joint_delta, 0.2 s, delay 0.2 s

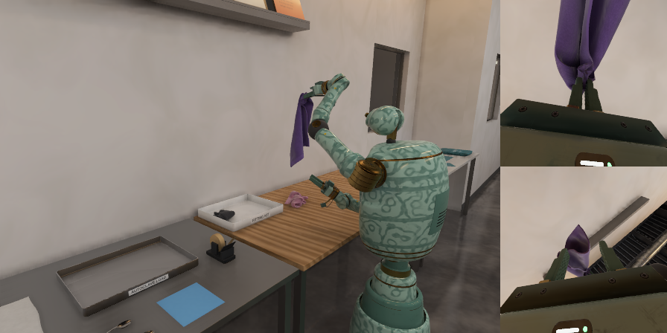R joints 2 -3 -23 112 157 -20 -146, 480 -28 267, 73 40 55, -50 86 5, 57. L joints 123 -11 -45 66 70 -125 90, 551 -52 698, 95 -7 -30, 7 100 0, 7. Torso joints 324. Base. Camera -448 1374 706, 69 -69 -22, -71 -71 -1

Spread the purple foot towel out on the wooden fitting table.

R519494504499440530576500 L530453472410466486542498 B500500500
